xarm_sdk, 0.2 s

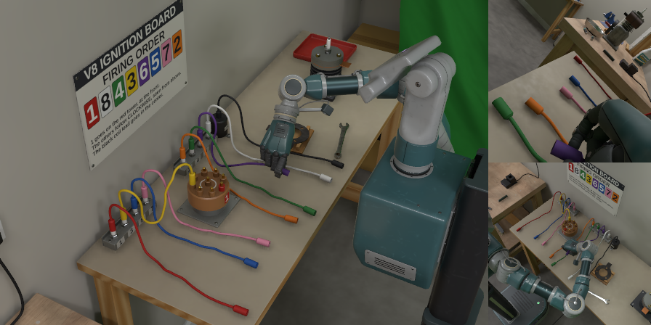R 415 -202 69, 1 16 -99, -21 97 15, 4, tips 18 34 105, 18 60 107, 6 45 62, -10 42 56, -22 42 51. Base. Camera -128 1003 1209, 36 -68 -64, -88 -48 0
arm.set_servo_cartesian([415.0, -201.6, 68.7, 171.1, 2.4, -168.0])
arm.set_gripper_position(31)
arm.move_thumb(18.1, 33.9, 105.3)
arm.move_index(18.2, 59.7, 107.1)
arm.move_middle(6.5, 45.2, 62.2)
arm.move_ring(-10.0, 41.9, 56.2)
arm.move_little(-21.8, 41.9, 50.5)
base.move(0.0, 0.0, 0.0)

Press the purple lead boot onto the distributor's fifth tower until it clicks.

arm.set_servo_cartesian([440.8, -185.4, 86.7, 168.1, 14.0, -163.0])
arm.set_gripper_position(0)
arm.move_thumb(18.2, 37.2, 103.2)
arm.move_index(19.2, 53.7, 104.1)
arm.move_middle(6.5, 45.2, 62.1)
arm.move_ring(-10.0, 42.9, 55.2)
arm.move_little(-21.1, 41.0, 51.0)
